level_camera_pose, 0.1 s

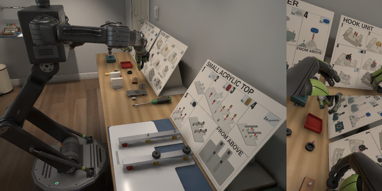R -20 454 1219, 1 100 1, 20 -1 98, 19, tips 15 31 123, 23 65 125, 5 65 124, -10 43 56, -22 42 51. L -111 397 1405, 36 58 -74, -90 0 -44, 20, tips 15 -29 124, 24 -64 125, 6 -64 125, -10 -40 67, -21 -39 60. Base. Camera 544, 0 47 88, 100 0 0
R495614555501600501520499598019t500500500i500500500m500500500r500500500l500500500 L472599601536558426410500456020t500500500i500500500m500500500r500500500l500500500 B500500500

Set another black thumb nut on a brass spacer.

R495614555501600501520499598004t502524491i498488496m500488495 L472599601536558427410500456020r500500499 B500497500
